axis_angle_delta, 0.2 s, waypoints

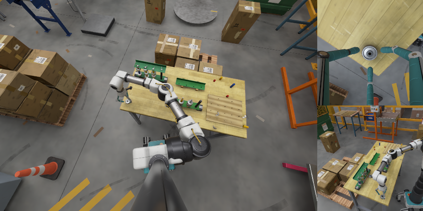R 521 233 50, 0 0 -100, -97 22 0, 61, tips 0 -37 199, 32 18 199, -32 19 199. Base. Camera 44 -8 1047, 36 -5 -93, -13 -99 0

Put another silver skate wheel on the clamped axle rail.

position: 0.0 0.1 -0.1; rotation: 0.81 0.08 0.58 0.5; gripper: 6.0; thumb: 0.0 0.0 0.0; index: 0.0 0.0 0.0; middle: 0.0 0.0 0.0
base: 0.0 0.1 0.0
